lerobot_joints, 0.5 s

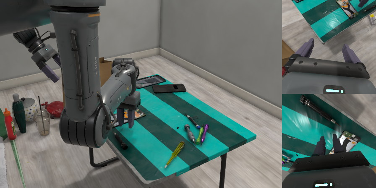R joints -8 4 -23 100 -17 -90 23, 346 -99 31, 2 -1 -100, -29 96 -1, 27. L joints 38 76 -84 112 -20 2 -136, 365 260 117, 27 -58 -76, -90 -43 0, 94. Torso joints 159. Base. Camera -360 -697 637, 70 53 -47, 60 -80 0
{"right_j1.pos": -8.0, "right_j2.pos": 4.2, "right_j3.pos": -22.9, "right_j4.pos": 100.3, "right_j5.pos": -16.7, "right_j6.pos": -90.4, "right_j7.pos": 23.0, "right_grip.pos": 29, "left_j1.pos": 37.5, "left_j2.pos": 75.6, "left_j3.pos": -83.6, "left_j4.pos": 111.7, "left_j5.pos": -20.3, "left_j6.pos": 1.6, "left_j7.pos": -135.7, "left_grip.pos": 100, "t1.pos": 159.2, "forward.pos": 0.0, "left.pos": 0.0, "turn_left.pos": 0.0}

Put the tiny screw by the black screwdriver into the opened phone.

{"right_j1.pos": -7.4, "right_j2.pos": 5.4, "right_j3.pos": -30.1, "right_j4.pos": 100.3, "right_j5.pos": 12.4, "right_j6.pos": -90.0, "right_j7.pos": 61.6, "right_grip.pos": 29, "left_j1.pos": 37.5, "left_j2.pos": 75.6, "left_j3.pos": -83.6, "left_j4.pos": 111.7, "left_j5.pos": -20.4, "left_j6.pos": 1.6, "left_j7.pos": -135.7, "left_grip.pos": 100, "t1.pos": 159.2, "forward.pos": 0.0, "left.pos": 0.0, "turn_left.pos": 0.0}
